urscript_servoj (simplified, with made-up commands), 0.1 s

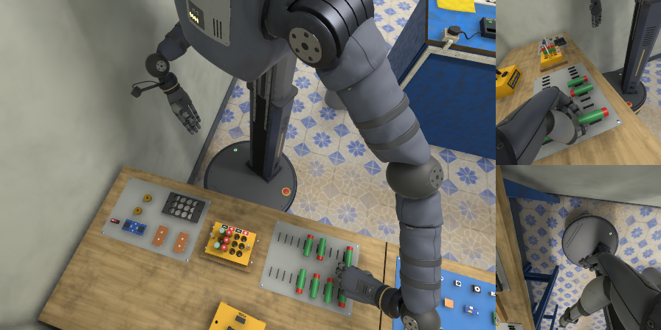R joints -45 9 0 122 39 -75 95, 175 -112 71, 9 92 -37, -8 -36 -93, 96, tips 15 -12 123, 21 106 124, 4 106 125, -13 107 122, -28 104 102. L joints -10 51 5 41 94 -92 -111, 182 554 22, -34 -17 -92, -44 90 0, 4, tips 15 -33 124, 16 -61 125, 6 -44 72, -10 -40 63, -21 -39 57. Torso joints 875. Base. Camera 424 392 847, -31 -30 -90, -68 73 -1
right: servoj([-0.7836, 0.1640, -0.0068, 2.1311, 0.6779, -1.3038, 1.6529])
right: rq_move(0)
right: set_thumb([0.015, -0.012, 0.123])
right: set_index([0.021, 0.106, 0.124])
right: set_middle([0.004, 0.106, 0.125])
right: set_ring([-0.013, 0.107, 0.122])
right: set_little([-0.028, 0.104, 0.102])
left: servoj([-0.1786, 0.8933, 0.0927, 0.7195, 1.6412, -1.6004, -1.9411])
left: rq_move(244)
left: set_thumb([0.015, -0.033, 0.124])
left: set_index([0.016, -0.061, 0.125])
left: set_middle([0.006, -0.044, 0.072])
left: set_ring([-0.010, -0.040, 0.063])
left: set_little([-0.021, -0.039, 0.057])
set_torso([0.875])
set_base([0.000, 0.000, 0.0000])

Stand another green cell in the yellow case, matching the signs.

right: servoj([-0.7853, 0.1648, -0.0056, 2.1313, 0.6799, -1.3024, 1.6511])
left: servoj([-0.4260, 0.9155, 0.2510, 1.0094, 1.7178, -1.5212, -1.8367])
left: rq_move(255)
left: set_thumb([0.015, -0.042, 0.122])
left: set_index([0.017, -0.052, 0.122])
left: set_middle([0.006, -0.044, 0.069])
left: set_ring([-0.010, -0.040, 0.060])
left: set_little([-0.020, -0.040, 0.055])
set_base([0.000, 0.000, 0.0005])
